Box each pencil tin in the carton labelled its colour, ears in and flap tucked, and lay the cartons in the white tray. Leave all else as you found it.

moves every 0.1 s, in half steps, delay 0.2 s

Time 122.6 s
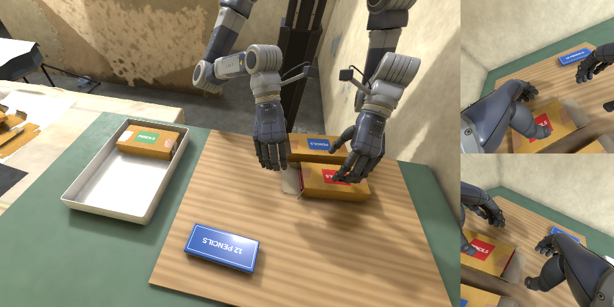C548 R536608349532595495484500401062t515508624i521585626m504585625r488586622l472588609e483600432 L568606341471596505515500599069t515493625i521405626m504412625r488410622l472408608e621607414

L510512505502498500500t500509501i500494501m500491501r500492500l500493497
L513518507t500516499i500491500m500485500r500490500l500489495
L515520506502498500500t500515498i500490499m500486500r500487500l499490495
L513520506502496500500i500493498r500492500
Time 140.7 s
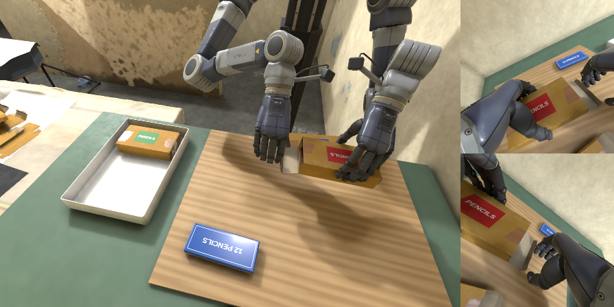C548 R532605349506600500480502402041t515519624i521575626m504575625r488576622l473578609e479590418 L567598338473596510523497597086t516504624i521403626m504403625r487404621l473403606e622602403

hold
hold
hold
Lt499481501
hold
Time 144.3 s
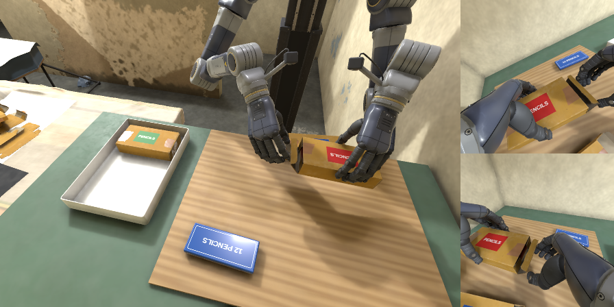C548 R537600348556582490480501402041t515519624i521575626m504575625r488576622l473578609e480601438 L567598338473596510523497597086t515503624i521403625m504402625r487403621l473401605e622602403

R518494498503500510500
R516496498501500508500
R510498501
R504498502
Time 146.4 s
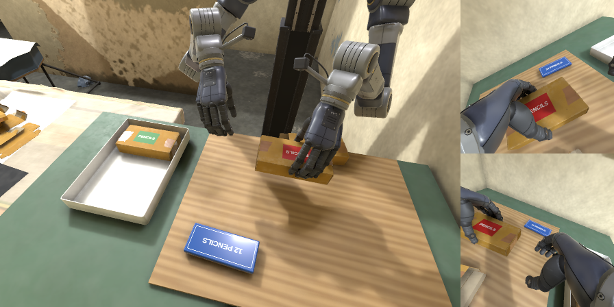C548 R499594365536593493480500402060t515510624i521584626m504584625r488585622l472587609e469598450 L539601343475596509523497597086t515503624i521403625m504402625r487403621l473401605e612599398

R415492545502500504500r500503500l500504499 L401510521498500498500e444470478
R414492547502500504500t500494500i500506500m500506500r500506500l500506498 L401510521e442466480
R412492547501500506500t500497500i500503500m500503500r500503500l500504499 L401510519498500500500
R415492545501500506500t500494500i500505500m500506500r500506500l500505498 L399510519
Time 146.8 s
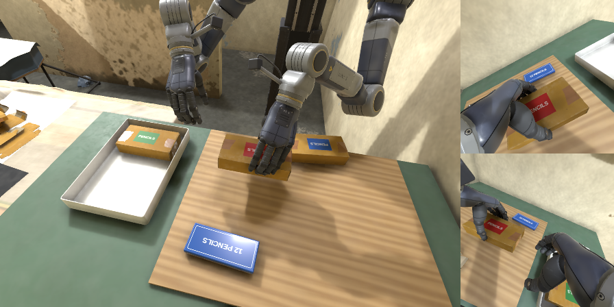C548 R480592375532594494480500402070t515505624i521589626m504589625r488590622l473590609e467598460 L516604347477597508523497597086t515503624i521403625m504402625r487403621l473401605e599593393

R415492545502500504500m500503500r500503500e479482530 L403508520498500500500
R415490545502500504500t500494500i500506500m500506500r500506500l499505498 L420506517
R417490545501500506500i500504500r500503500 L442504514498500500500
R434492537t500496500i500504500m500504500r500504500l500503498 L471502507
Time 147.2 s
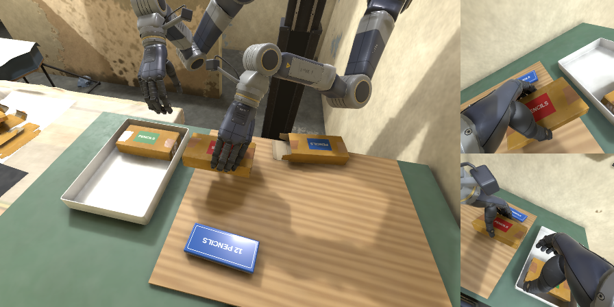C548 R460591384529596494480500402081t515498624i521595626m504595625r488596622l473596606e464595467 L494607351478597508524498597086t515503624i521403625m504402625r487403621l473401605e584585391

R453494527l500502499
R476496515500502502500
hold
R502498502500500502500
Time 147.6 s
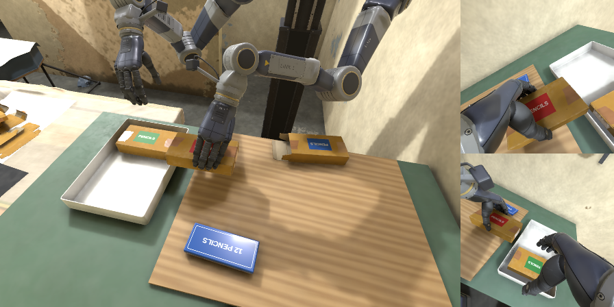C548 R443589393526596495480500402092t514493624i521600626m504600626r487600622l473599605e461592471 L485608352478597507524498597086t515503624i521403625m504402625r487403621l473401605e577581392

hold
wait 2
R504498500 L504498500
R504496500
hold
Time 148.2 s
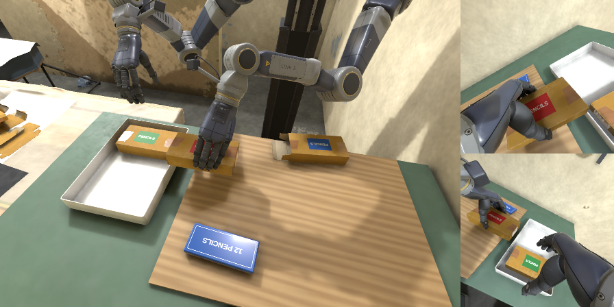C548 R443589393525597494480500402092t514493624i521600626m504600626r487600622l472600604e461592471 L485608352478597507524498597086t515503624i521403625m504402625r487403621l473401605e577582392

hold
Lt499482501m501504500r500504501
hold
B501497500
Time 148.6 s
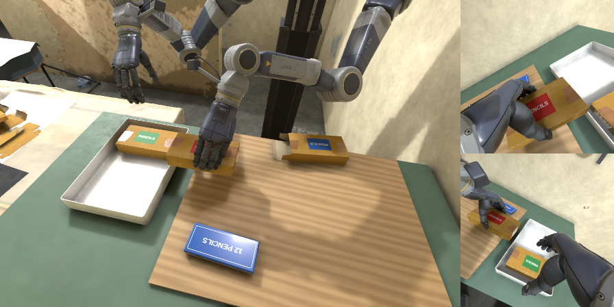C548 R443589393525597494480500402092t514493624i521600626m504600626r487600622l472600604e461592471 L486608352478597507524498597086t515503624i521403625m504402625r487403621l473401605e577582392

B503489500
L502498502r500502500 B505478500
B507468500
B510459500
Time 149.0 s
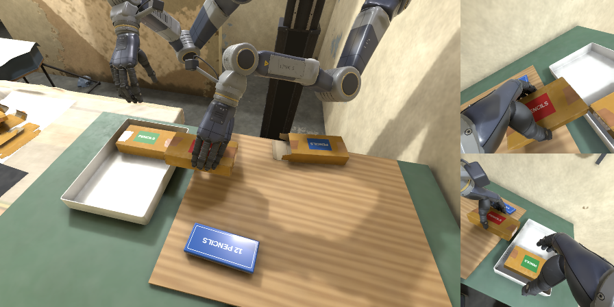C548 R440588393525597494480500402092t514493624i521600626m504600626r487600622l472600604e459592471 L483608352478597507524499597086t515503624i521403625m504402625r487403622l473401605e575582392

B512452500
B513447500
B513446500
R504498502 B512448500
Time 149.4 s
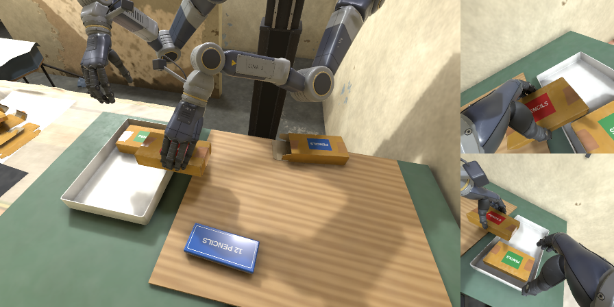C548 R420589392525597494480500402092t514493624i521600626m504600626r487600622l472600604e441592470 L463608351478597507524498597086t515503624i521403625m504402625r487403621l473401605e558582391

Lt501482502r500503500 B511453500
B510459500
B508467500
B506477500
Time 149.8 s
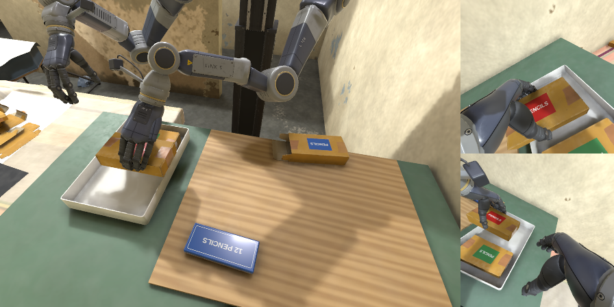C548 R396589391526596494480500402092t514493624i521600626m504600626r487600622l472600604e417592469 L440608351478597507524498597086t515503624i521403625m504402625r487403621l473401605e534582390

B503488500
hold
hold
hold
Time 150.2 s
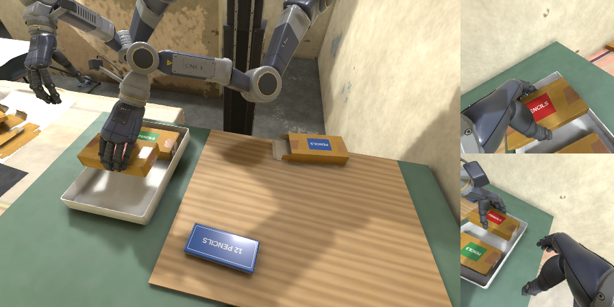C548 R388589391526596495480500402092t514493624i521600626m504600626r487600622l472600604e406592469 L431608350478597507524498597086t515503625i521403625m504402625r487403621l473401605e523582390

hold
Lm500504500r500504501
hold
hold
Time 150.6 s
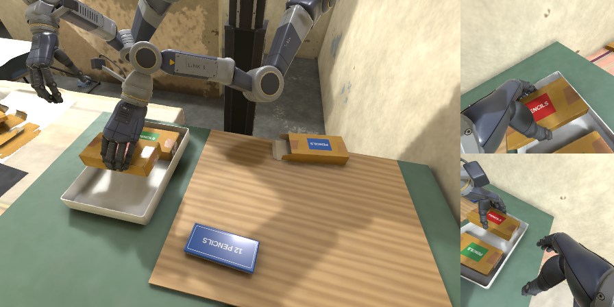C548 R389589391525597494480500402092t514493624i521600626m504600626r487600622l472600604e406592469 L432608350478597507524498597086t515503625i521403625m504402625r487403621l473401605e523582390

hold
hold
L502500502
L504516504t501482501r500503500
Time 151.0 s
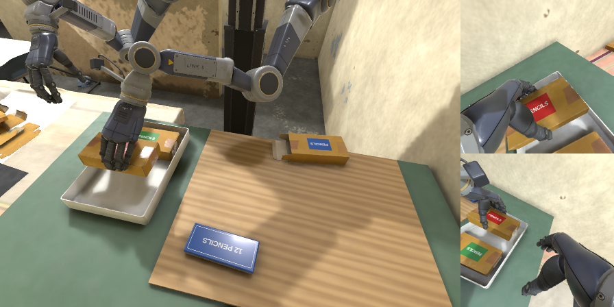C548 R388589391525597494480500402092t514493624i521600626m504600626r487600622l472600604e406592469 L431608350478597507524498597086t515503625i521403625m504402625r487403622l473401605e523582390

L505532507500500498500
L505546507
L504550504
L504552502
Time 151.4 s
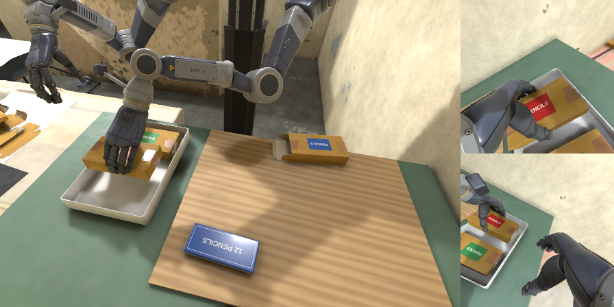C548 R388589391525597494480500402092t514493624i521600626m504600626r487600622l472600604e406592469 L432615351479598507524498597086t516503624i521403625m504402625r487403621l473401605e524584391

L502546500
L502534502
L504522502t499486501i499509501m500503500
L504510502t500496501i500503501m500501500r500501500
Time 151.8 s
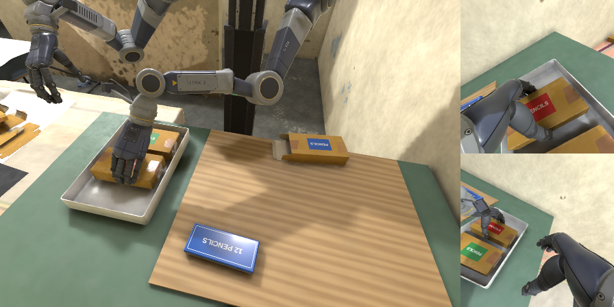C548 R388589391525597494480500402092t514493624i521600626m504600626r487600622l472600604e406592469 L432624351479598507524498597086t516503624i521403625m504403625r487403621l473401605e525587393

Lt500501500i500499500m500499500r500499500
L502500500t500502500i500498500m500498500r500497500l500498499
Lt500502500i500497500m500496500r500496500l500497498
Lt500503500i500497500m500495500r500495500l500497498
Lt500506499i500495499m500493500r500492500l500497498
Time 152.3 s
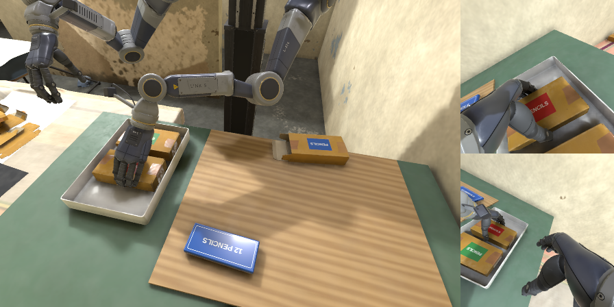C548 R388589391525597494480500402092t514493624i521600626m504600626r487600622l472600604e406592469 L432627351479597507524498597090t516506624i521401625m504401625r487402621l473400605e525587394

Li500496499r500494500l499496498
Lt499503499
Lt499500500
L502498502502500498500l499498499
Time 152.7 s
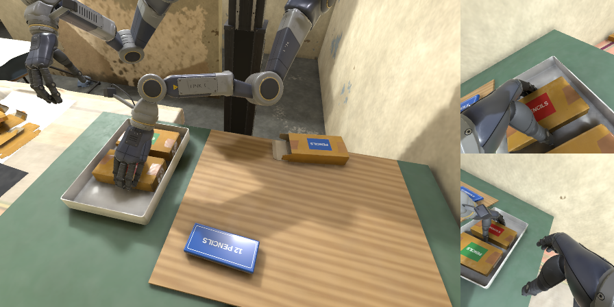C548 R388589391525597494480500402092t514493624i521600626m504600626r487600622l472600604e406592469 L432627351479598507523498597096t516512623i521396625m504394625r487394621l473399604e525587394

L498492500513500495500
L492486495525500495500
L489484495531500493500
L490484501531500493500
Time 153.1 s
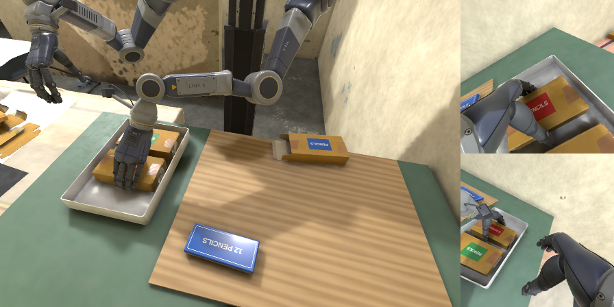C548 R388589391525597494480500402092t514493624i521600626m504600626r487600622l472600604e406592469 L432626351481597511523493597096t515512623i521395624m504394625r487393621l472396602e524586393

L498488520521500496500
L508494537
L513496546
L513498544
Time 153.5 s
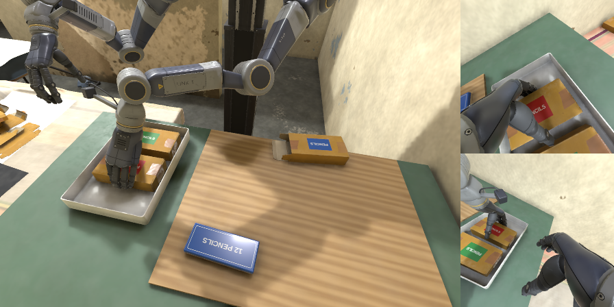C548 R388589391525597494480500402092t514493624i521600626m504600626r487600622l472600604e406592469 L429624353485594531523472593096t515512623i521394624m504393625r487393621l472395602e517578391

L512500542
L510500537e512514503
L506498523
hold
